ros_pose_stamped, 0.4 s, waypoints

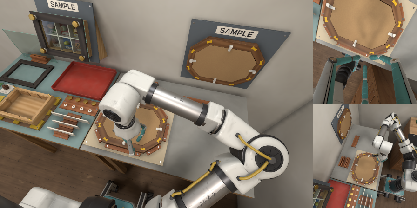R 360 -99 981, 0 1 -100, -12 -99 -1, 34, tips 0 -24 199, 20 12 199, -20 12 199. Base. Camera 186 -238 1583, 53 13 -84, 25 -97 1
pose: {position: {x: 0.3603, y: -0.0993, z: 0.9807}, orientation: {x: -0.998, y: 0.062, z: 0.000, w: 0.004}}
gripper: {position: 0.0337}
thumb: {thumb_x: 0.0000, thumb_y: -0.0236, thumb_z: 0.1992}
index: {index_x: 0.0197, index_y: 0.0119, index_z: 0.1993}
middle: {middle_x: -0.0199, middle_y: 0.0119, middle_z: 0.1993}
base: {forward: 0.0000, left: 0.0000, turn_left: 0.000}

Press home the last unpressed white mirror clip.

pose: {position: {x: 0.3549, y: -0.1151, z: 1.0047}, orientation: {x: -0.998, y: 0.062, z: 0.002, w: 0.001}}
gripper: {position: 0.0339}
thumb: {thumb_x: 0.0000, thumb_y: -0.0242, thumb_z: 0.1996}
index: {index_x: 0.0195, index_y: 0.0120, index_z: 0.1999}
middle: {middle_x: -0.0198, middle_y: 0.0121, middle_z: 0.1992}
base: {forward: -0.0001, left: 0.0000, turn_left: 0.000}
